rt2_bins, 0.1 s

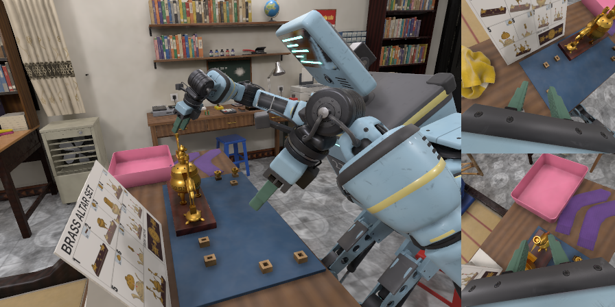R 598 -406 275, 41 -40 -82, -70 -72 0, 40. L 516 212 275, 40 -41 -82, -71 -70 0, 40. Base. Camera 695 637 533, -26 -90 -34, -95 29 -5

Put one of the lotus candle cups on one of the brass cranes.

0 114 127 129 128 128 143 125 128 128 128 128 128 128 162 128 128 128
